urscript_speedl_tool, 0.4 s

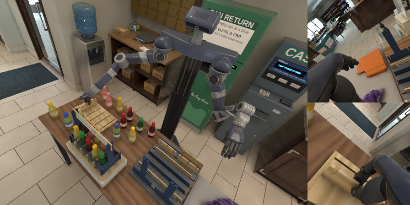R -422 956 931, 3 100 1, -79 2 61, 4, tips 15 34 125, 23 54 126, 6 54 126, -10 43 56, -22 42 51. L 492 666 428, -11 97 -21, 45 24 86, 96, tips 15 12 123, 21 -106 124, 4 -106 125, -13 -107 122, -28 -104 102. Base. Camera 1013, 11 67 73, 99 -15 0

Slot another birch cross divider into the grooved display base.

speedl(in_tool([-0.006, -0.042, -0.099, 0.00, 0.00, -0.07]), a=5) # right
rq_move(192) # right
set_thumb([0.000, -0.015, 0.000]) # right
set_index([-0.001, 0.028, 0.000]) # right
set_middle([0.000, 0.025, 0.000]) # right
set_ring([0.001, -0.003, 0.014]) # right
set_little([0.002, -0.006, 0.009]) # right
speedl(in_tool([0.000, 0.000, 0.000, 0.00, 0.00, 0.00]), a=5) # left
rq_move(0) # left
set_thumb([0.000, 0.000, 0.000]) # left
set_index([0.000, 0.000, 0.000]) # left
set_middle([0.000, 0.000, 0.000]) # left
set_ring([0.000, 0.000, 0.000]) # left
set_little([0.000, 0.000, 0.000]) # left
set_base([0.000, 0.000, 0.000])
